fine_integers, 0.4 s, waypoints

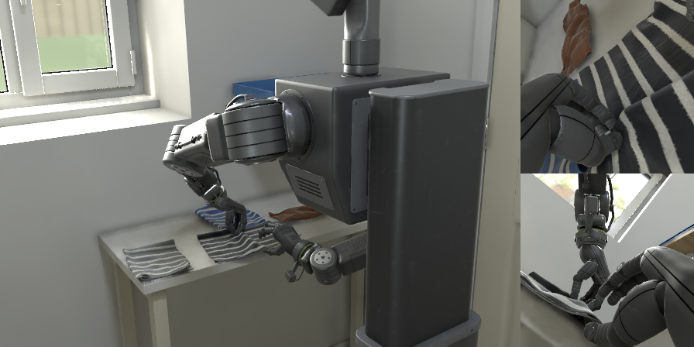R 454 -43 825, 87 15 -47, 46 8 88, 29, tips 13 19 105, 17 60 106, 3 60 106, -11 61 102, -23 62 92. L 586 -30 813, 0 0 -100, -13 99 0, 1, tips 14 -36 102, 17 -49 105, 4 -49 105, -11 -46 102, -23 -47 92. Base. Camera -694 678 1420, 81 -51 -29, -53 -84 -3
45391,-4294,82536,14433,17108,10290,2858,1281,1877,10460,1727,5986,10557,302,6004,10585,-1079,6055,10247,-2290,6230,9199,58649,-2992,81275,-2042,31342,-9,103,1433,-3576,10197,1705,-4945,10482,356,-4934,10468,-1102,-4643,10225,-2350,-4682,9208,0,0,0

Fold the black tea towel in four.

46532,-4291,82908,14428,17101,10303,1369,1288,2691,10309,1726,5472,10458,303,5613,10484,-1079,5453,10250,-2294,5592,9202,58684,-2961,81076,-2060,31344,21,0,1437,-4793,9673,1741,-3973,10150,376,-4542,10333,-1080,-4519,10176,-2336,-4752,9208,21,12,0
